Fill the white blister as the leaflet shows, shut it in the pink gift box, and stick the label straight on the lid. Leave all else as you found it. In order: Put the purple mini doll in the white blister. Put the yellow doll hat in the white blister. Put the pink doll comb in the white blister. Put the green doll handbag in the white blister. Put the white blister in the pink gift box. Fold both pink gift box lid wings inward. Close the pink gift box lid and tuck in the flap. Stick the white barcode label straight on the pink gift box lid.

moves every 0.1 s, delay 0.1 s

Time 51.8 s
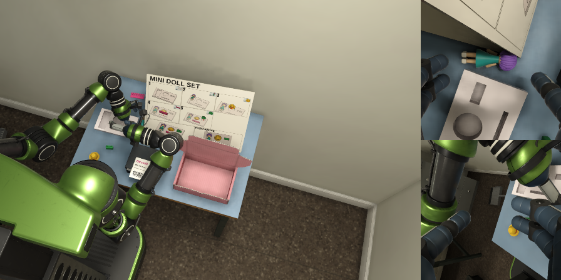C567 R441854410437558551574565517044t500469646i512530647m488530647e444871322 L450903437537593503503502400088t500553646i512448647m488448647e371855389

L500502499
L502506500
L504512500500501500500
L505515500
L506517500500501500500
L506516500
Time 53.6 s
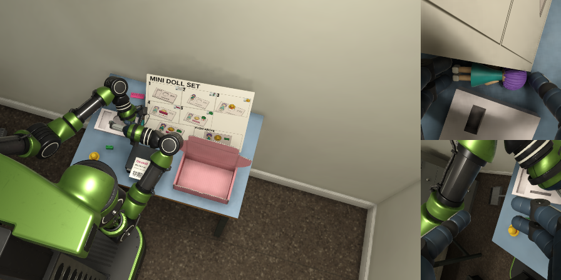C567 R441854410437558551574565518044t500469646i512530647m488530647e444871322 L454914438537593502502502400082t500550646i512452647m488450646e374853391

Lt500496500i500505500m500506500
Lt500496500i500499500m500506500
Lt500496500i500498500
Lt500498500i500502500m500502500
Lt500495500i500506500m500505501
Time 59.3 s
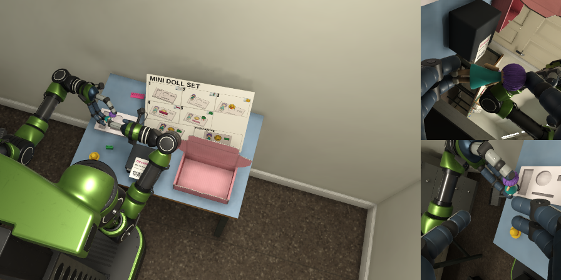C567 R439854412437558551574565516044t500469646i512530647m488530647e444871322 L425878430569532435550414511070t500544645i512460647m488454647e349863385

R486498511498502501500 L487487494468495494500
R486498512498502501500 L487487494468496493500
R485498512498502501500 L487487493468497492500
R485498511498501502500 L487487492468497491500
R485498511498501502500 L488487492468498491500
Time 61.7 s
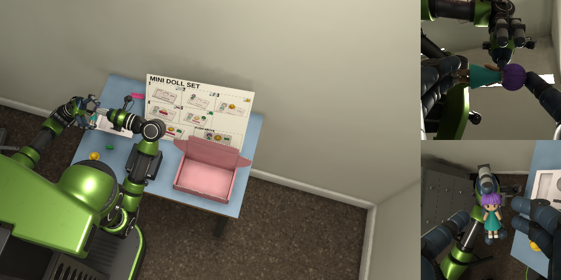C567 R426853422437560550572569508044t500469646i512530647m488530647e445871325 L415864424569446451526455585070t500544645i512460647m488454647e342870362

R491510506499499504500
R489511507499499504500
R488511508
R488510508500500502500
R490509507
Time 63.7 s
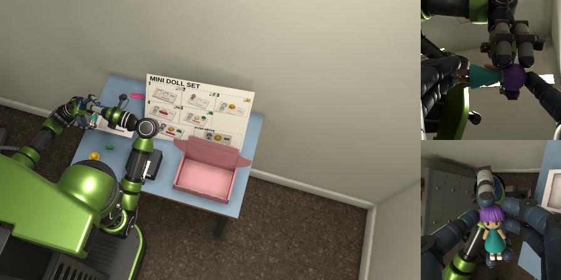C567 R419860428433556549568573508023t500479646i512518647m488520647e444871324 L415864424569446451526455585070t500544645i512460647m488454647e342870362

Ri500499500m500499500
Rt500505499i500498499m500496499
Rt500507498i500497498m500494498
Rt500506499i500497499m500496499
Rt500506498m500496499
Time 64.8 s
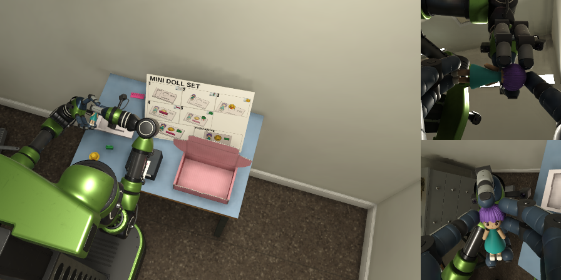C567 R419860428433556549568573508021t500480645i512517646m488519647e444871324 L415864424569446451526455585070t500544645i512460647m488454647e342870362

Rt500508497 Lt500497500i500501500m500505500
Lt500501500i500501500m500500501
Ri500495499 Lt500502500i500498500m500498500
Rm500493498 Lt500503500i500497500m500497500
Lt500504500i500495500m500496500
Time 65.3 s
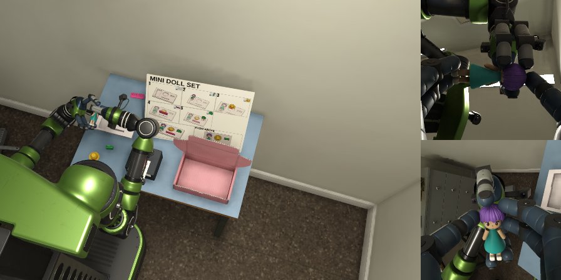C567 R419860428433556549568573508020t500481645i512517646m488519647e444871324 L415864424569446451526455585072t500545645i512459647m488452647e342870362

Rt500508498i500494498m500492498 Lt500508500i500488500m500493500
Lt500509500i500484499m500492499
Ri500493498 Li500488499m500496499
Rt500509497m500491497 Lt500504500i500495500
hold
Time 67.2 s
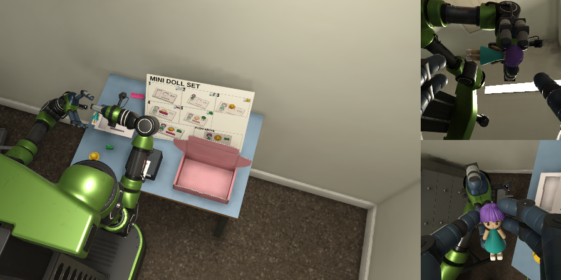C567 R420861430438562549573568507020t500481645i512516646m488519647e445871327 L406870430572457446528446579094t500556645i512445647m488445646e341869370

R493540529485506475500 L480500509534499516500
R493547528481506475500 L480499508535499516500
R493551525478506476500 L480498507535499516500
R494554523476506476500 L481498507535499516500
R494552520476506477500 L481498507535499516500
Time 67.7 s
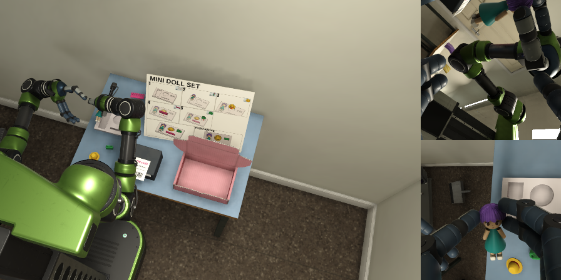C567 R418880441469588535592537489020t500481645i512516646m488519647e445869340 L397872434578505438543423548094t500556645i512445647m488445646e339867375

R495548518477505479500 L482499507535499516500
R496538513482503484500 L481499506535499516500
R497527509487502489500 L482499505535499516500
R498515504493501493500 L482499505535499516500
R499507501 L483499505535498516500
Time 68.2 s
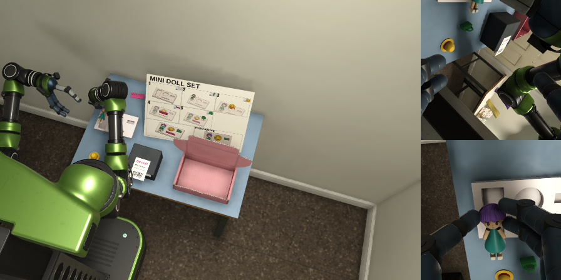C567 R416900448498600507597504477020t500481645i512516646m488519647e441864356 L389873437571553455563423508094t500556645i512445647m488445646e337867375

L483500504535498516500
R501500499500500500500 L483500504535499517500
L483500504535499517500
L483501505534499516500
L483501504534499516500
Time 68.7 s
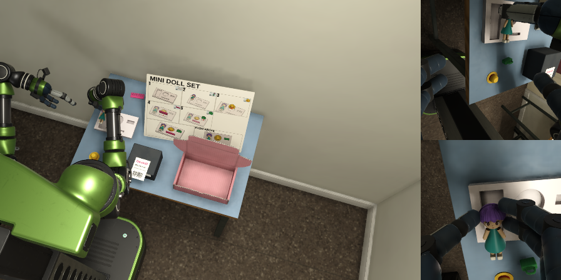C567 R416902449501600504597500477020t500481645i512516646m488519647e440863358 L381874441553584493581447474094t500556645i512445647m488445646e337869369

L483501504535499516500
L484501503533499516500
L485502503530499514500
R500499499 L488502503525499512500
L491501502518499508500
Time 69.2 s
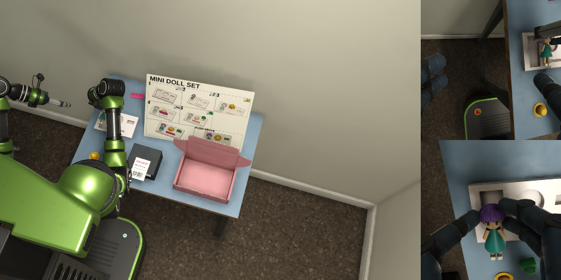C567 R416902449501600504597500477020t500481645i512516646m488519647e440863358 L373875444532587537590485459094t500556645i512445647m488445646e337871355

L495500501511499505500
hold
L499500499502500501500
hold
hold
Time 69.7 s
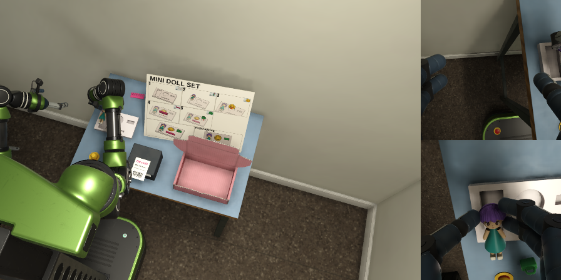C567 R416902449501600504597500477020t500481645i512516646m488519647e440863358 L370875445524582552591500458094t500556645i512445647m488445646e336871347

hold
hold
hold
L502500499
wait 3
R500501499499500500500
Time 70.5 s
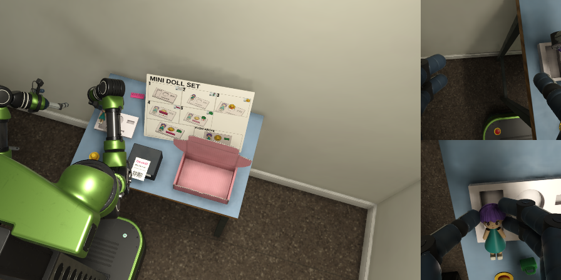C567 R416902449501600504597500477020t500481645i512516646m488519647e440863358 L370876445524582552591500458094t500556645i512445647m488445646e336871347

R500503500498501500500
R501507500497501501500
R501511500497502501500
R501514500
R500515500499501500500
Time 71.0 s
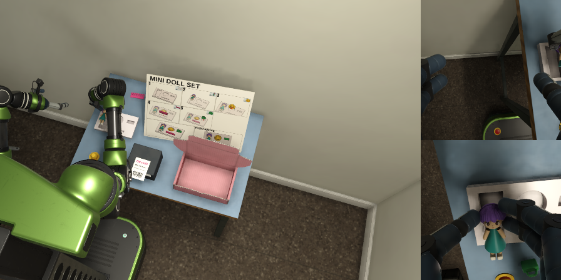C567 R416904449500600501597500475020t500481645i512516646m488519647e440862359 L371876445524582552591500458094t500556645i512445647m488445646e336871347

R500514499
R500512499
R500509499500500500500
R500505499
hold
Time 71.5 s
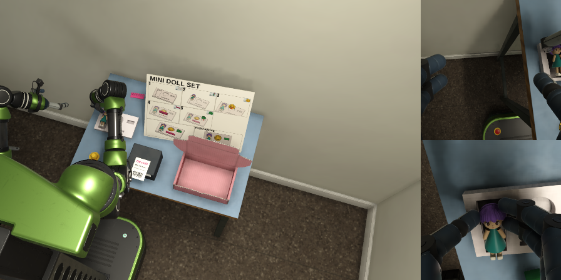C567 R416910449500600500597500475020t500481645i512516646m488519647e440863359 L371876445524582552591500458094t500556645i512445647m488445646e336871347

R500501499
hold
hold
Rt500508498
hold
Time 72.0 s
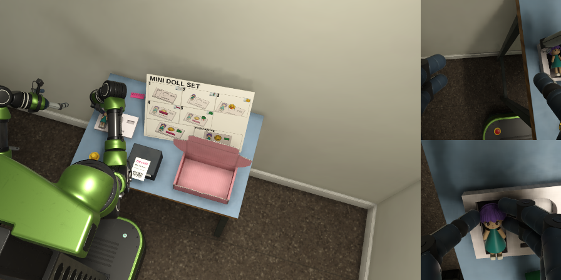C567 R416911449500600500597500475020t500481645i512516646m488519647e440863359 L371876445524582552591500458094t500556645i512445647m488445646e336871347

Rt500504499i500497499m500495499
Rt500501500i500501500m500501500
Rt500499500i500502500m500502500
Rt500497500i500503500m500503500
Rt500496500i500504500m500503500
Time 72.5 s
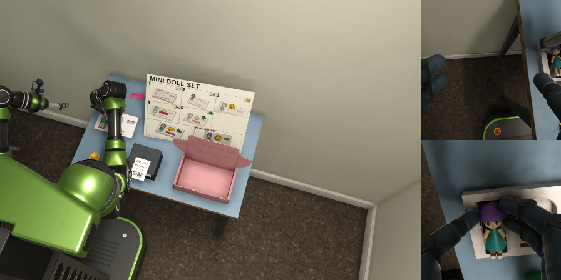C567 R416911449500600500597500475023t500479646i512518647m488521647e440863359 L371876445524582552591500458094t500556645i512445647m488445646e336871347

Rt500496500i500507500m500504500
Rt500497500
Rt500498500
hold
hold
hold
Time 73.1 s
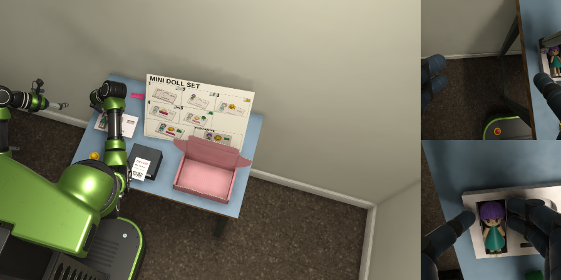C567 R416911449500600500597500475033t500474646i512525647m488525647e440863359 L371876445524582552591500458094t500556645i512445647m488445646e336871347

hold
R500498499
hold
R500495499
R500492499
R501487499
R501483499
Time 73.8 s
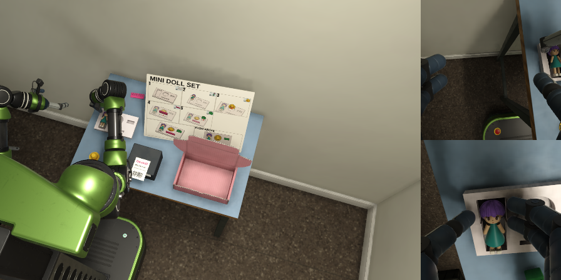C567 R416909449500600500597500475033t500474646i512525647m488525647e440863359 L371876445524582552591500458094t500556645i512445647m488445646e336871347

R500480496502500501500
R498479491504501501500
R497480481509502502500t500497500i500503500m500503500
R494482470514504504500
R493485458517505505500t500497500
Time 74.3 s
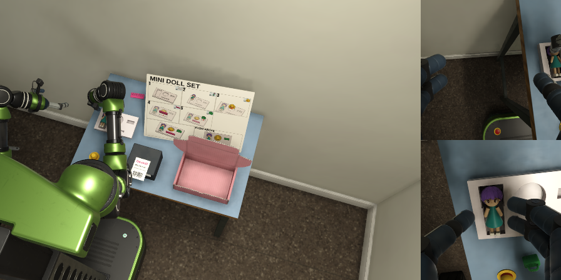C567 R416901446499600507596503473036t500473646i512526647m488526647e440864355 L371876445524582552591500458094t500556645i512445647m488445646e336871347

R491488449518506506500
R490491445515507505500
R489496444509507504500 L500499499
R488501445500507502500
R488506446491507500500
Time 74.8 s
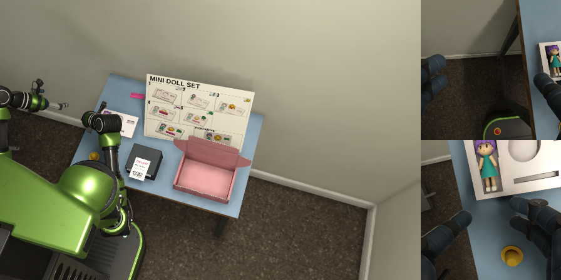C567 R412897425493596527593516466040t500471646i512528647m488528647e443871324 L371875445524582552591500458094t500556645i512445647m488445646e336871347

R488509449485506498500
R489510454481506496500
R492510462482505496500
R494508473485504497500
R497505483490502498500
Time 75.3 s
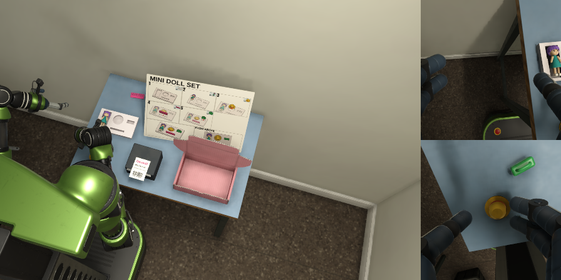C567 R408901405499600506590504456040t500471646i512528647m488528647e445870313 L371875445524582552591500458094t500556645i512445647m488445646e336871347

R498502491
hold
hold
hold
R500503499
R500508499
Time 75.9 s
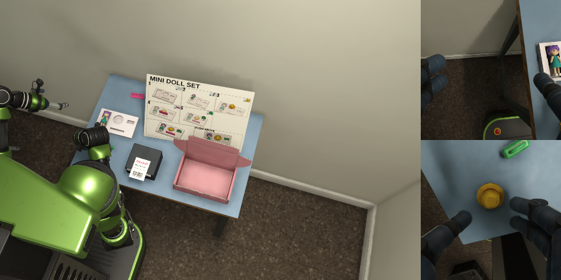C567 R408902401500600500589500455040t500471646i512528647m488528647e445870314 L371875445524582552591500458094t500556645i512445647m488445646e336871347

R500516499
R500521499
R500523499
R500521499
R500516499
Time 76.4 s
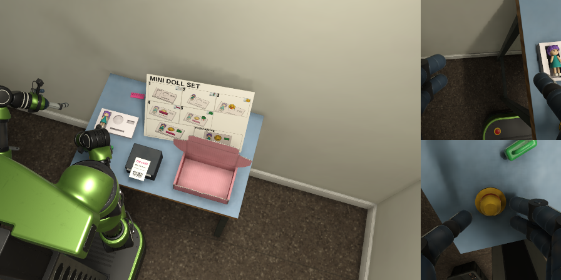C567 R408908401500600500589500455040t500471646i512528647m488528647e445870312 L371875445524582552591500458094t500556645i512445647m488445646e336871347

R500510499
R500505499
hold
hold
hold
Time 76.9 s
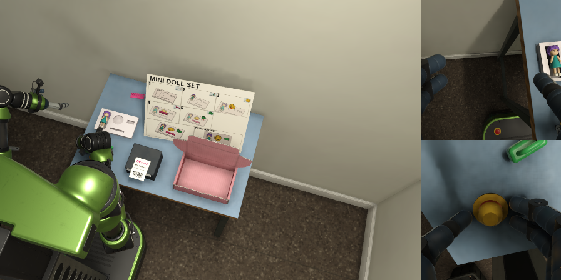C567 R408913401500600500589500455040t500471646i512528647m488528647e446870311 L371875445524582552591500458094t500556645i512445647m488445646e336871347

Rt500506500i500495500m500494500
hold
Rt500506500i500495500m500494500
Rt500506500i500495500m500494500
Rt500506500i500495500m500494500
Rt500506500i500495500m500494500
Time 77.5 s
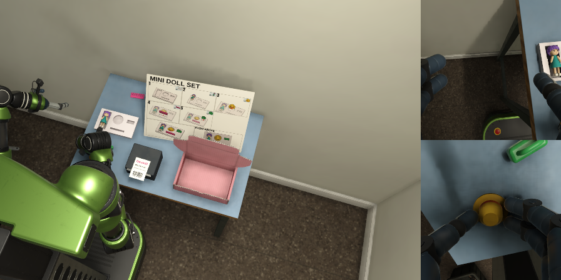C567 R408913401500600500589500455025t500479646i512522647m488520647e446870311 L371875445524582552591500458094t500556645i512445647m488445646e336871347

Rt500506500i500495500m500494500
Rt500501499i500495500m500499499
Rt500503499i500499500m500497499
Rt500506498i500497499m500494498
Rt500510497i500495498m500492498
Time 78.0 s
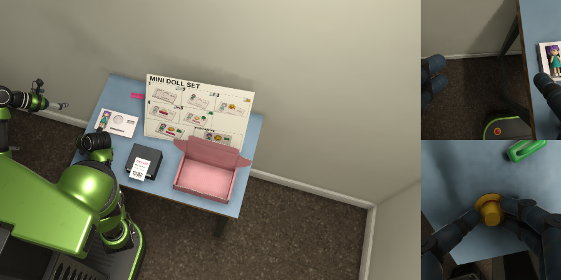C567 R408913401500600500589500455019t500481646i512518647m488518647e446870311 L371875445524582552591500458094t500556645i512445647m488445646e336871347

Rt500508497i500496498m500493498
Ri500496498
hold
Ri500495499m500492498
hold
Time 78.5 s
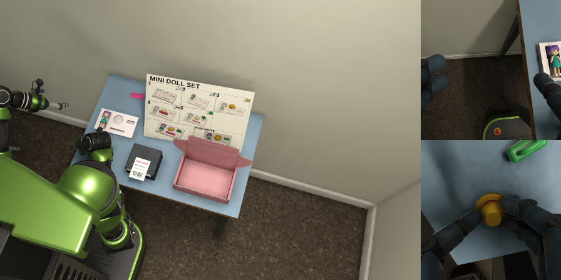C567 R408913401500600500589500455018t500483645i512518646m488518647e446870311 L371875445524582552591500458094t500556645i512445647m488445646e336871347

Ri500495498m500492497
hold
Rt500508497i500494498
R500498499
R500495499
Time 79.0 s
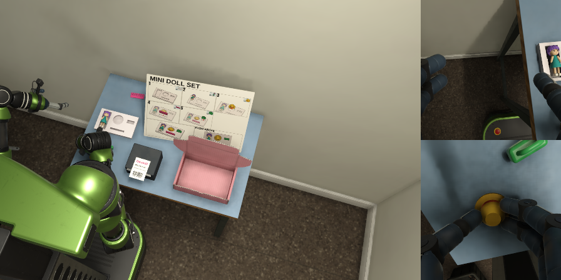C567 R408913401500600500589500455018t500483645i512518646m488517647e446870311 L371875445524582552591500458094t500556645i512445647m488445646e336871347

R500489499501500501500m500492497
R500484500
R502478502505501501500m500491497
R505474506509503502500t500509497
R510471514515505504500
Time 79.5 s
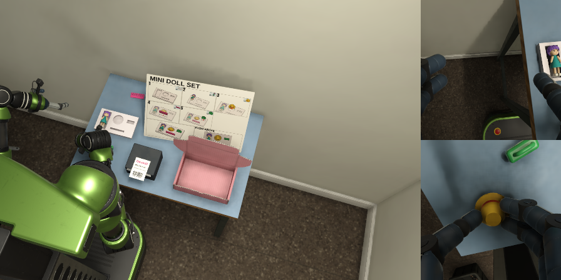C567 R408907402499600503589502454017t500483645i512518646m488517647e446870311 L371875445524582552591500458094t500556645i512445647m488445646e336871347

R515470523518507505500i500493498
R521472534518508505500
R525476544516509505500
R528484551510509504500
R530491555503509502500
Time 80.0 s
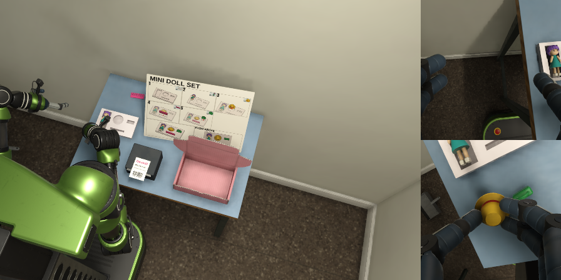C567 R415895416493596527582521447017t500483645i512518646m488517647e445870309 L371875445524582552591500458094t500556645i512445647m488445646e336871347

R530500556495509500500
R528507554488509499500
R524513546483509498500
R518515536481508497500
R512514523483506497500
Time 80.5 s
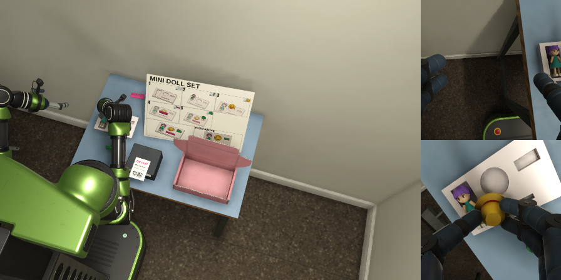C567 R426898439496599514575513435017t500483645i512518646m488517647e443870334 L371875445524582552591500458094t500556645i512445647m488445646e336871347

R506510513487504497500
R503506505
R501502501497501499500
hold
hold
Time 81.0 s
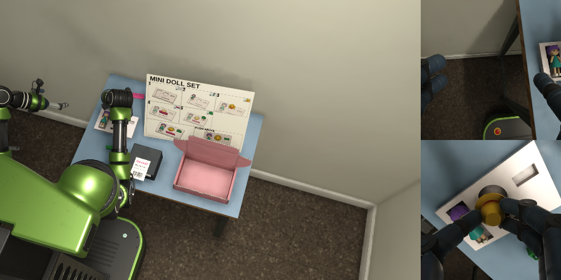C567 R429902444500600500572500430017t500483645i512518646m488517647e443867348 L370875445524582552591500458094t500556645i512445647m488445646e336871347

hold
R500501499
R500503499
R500507498
R500511498
R500514498
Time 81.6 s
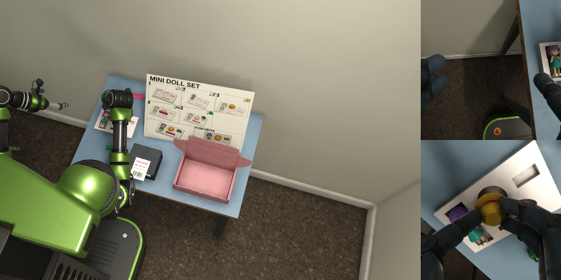C567 R429903444500600500572500430017t500483645i512518646m488517647e443867347 L370875445524582552591500458094t500556645i512445647m488445646e336871347

R500515499
R500514499
R500511499
R500508499
R500505499
